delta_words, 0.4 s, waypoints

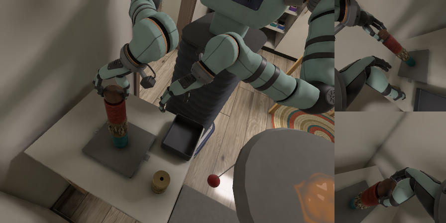R -93 363 319, 0 100 0, -100 0 9, 44, tips 14 11 105, 18 68 105, 3 68 105. L 80 399 336, 0 100 0, 89 0 46, 70, tips 13 2 105, 18 -81 105, 4 -80 105. Base. Camera 672, 12 79 60, 99 -15 0

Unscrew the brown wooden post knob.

R away 2 ccw 48 close 15t499523495i500484497m501491498 L left 1 away 1 close 1t500500499i500500499m500500499 B500500500
